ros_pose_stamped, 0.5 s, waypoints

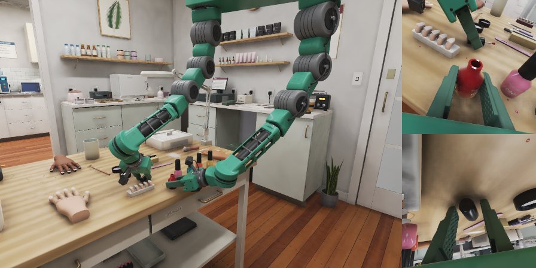R 371 -314 768, -57 -23 -79, 37 -93 0, 36. L 364 -188 778, 14 -94 -32, -99 -15 0, 34. Base. Camera 992 327 1174, -84 -49 -24, -51 86 1
right_pose: {position: {x: 0.3713, y: -0.3143, z: 0.7676}, orientation: {x: 0.929, y: 0.181, z: -0.318, w: 0.061}}
right_gripper: {position: 0.0364}
left_pose: {position: {x: 0.3640, y: -0.1875, z: 0.7779}, orientation: {x: 0.617, y: -0.529, z: 0.442, w: 0.379}}
left_gripper: {position: 0.0336}
base: {forward: 0.0000, left: 0.0000, turn_left: 0.000}

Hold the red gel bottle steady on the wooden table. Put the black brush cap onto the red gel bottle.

right_pose: {position: {x: 0.3717, y: -0.3143, z: 0.7682}, orientation: {x: 0.929, y: 0.181, z: -0.318, w: 0.061}}
right_gripper: {position: 0.0120}
left_pose: {position: {x: 0.3640, y: -0.1869, z: 0.7782}, orientation: {x: 0.619, y: -0.529, z: 0.441, w: 0.377}}
left_gripper: {position: 0.0231}
base: {forward: -0.0001, left: 0.0000, turn_left: 0.000}
